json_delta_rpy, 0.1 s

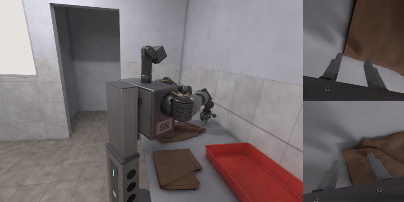R 658 -70 55, -5 4 -100, -100 -3 5, 60. L 657 160 55, -8 -1 -100, -100 -3 8, 47. Base. Camera -460 -658 638, 62 73 -30, 77 -64 4

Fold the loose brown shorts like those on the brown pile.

{"right": {"position": {"x": -0.2, "y": 0.5, "z": -3.6}}, "left": {"position": {"x": 0.5, "y": 0.3, "z": -3.1}}}
